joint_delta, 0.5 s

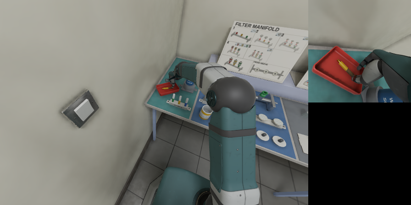R joints -31 37 83 22 -7, 630 358 47, 5 -6 -100, 80 60 0, 11, tips 15 28 125, 16 65 125, 6 43 74. Torso joints 472. Base. Camera 9 206 616, 57 27 -78, 43 -90 0

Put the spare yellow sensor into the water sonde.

R484267845223125497t500503499i500498500m500501500 B500500500
